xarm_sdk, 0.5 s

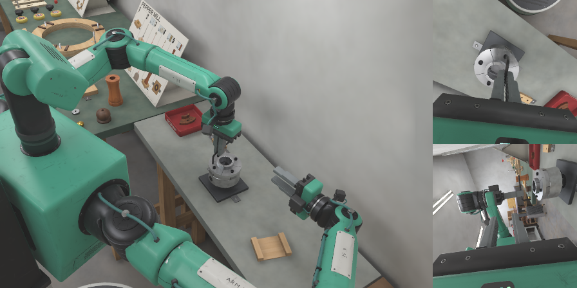R 473 -366 1090, 18 98 1, 0 1 -100, 25. L 500 -151 1035, -1 1 -100, -1 100 1, 4. Base. Camera -237 -661 1855, 61 43 -66, 61 -79 5
right.set_servo_cartesian([472.6, -365.9, 1090.2, -89.5, -0.1, -10.3])
right.set_gripper_position(197)
left.set_servo_cartesian([499.9, -151.3, 1035.0, 179.5, -0.3, -179.2])
left.set_gripper_position(30)
base.move(0.0, 0.0, 0.0)

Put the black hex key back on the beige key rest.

right.set_servo_cartesian([487.8, -280.1, 1090.2, -89.5, -0.1, -10.3])
left.set_servo_cartesian([475.3, -150.8, 1086.5, 179.5, -0.2, -189.2])
left.set_gripper_position(0)
base.move(0.0, -0.2, 0.0)
